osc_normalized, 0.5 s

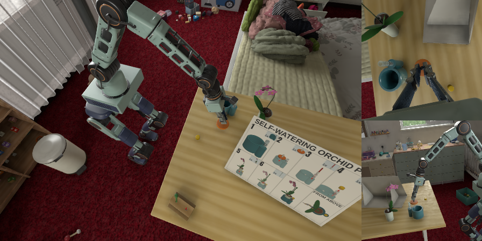R 614 5 94, 36 3 -93, 9 -100 0, 11. Base. Camera 606 -459 852, -21 45 -87, 94 35 -5

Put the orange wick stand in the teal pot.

[-0.155, 0.526, 0.321, -0.005, -0.004, 0.046, 0.87, 0.000, 0.000, 0.000]
